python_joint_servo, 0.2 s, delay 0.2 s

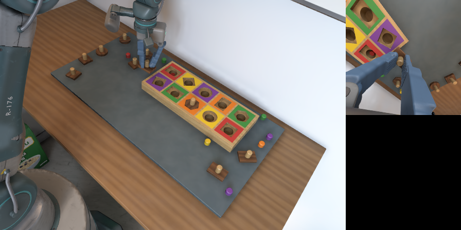R joints 0 26 94 1 60 -22, 588 1 94, -1 1 -100, -37 93 1, 15. Torso joints 27. Base. Camera 17 -361 659, 58 24 -78, 48 -88 9
arm.servo_j([0.004, 0.458, 1.645, 0.014, 1.046, -0.393])
arm.gripper.move(0.015)
torso.move(0.027)
base.move(0.000, 0.000, 0.000)

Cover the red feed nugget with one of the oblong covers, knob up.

arm.servo_j([0.108, 0.591, 1.449, 0.008, 1.099, -0.454])
arm.gripper.move(0.012)
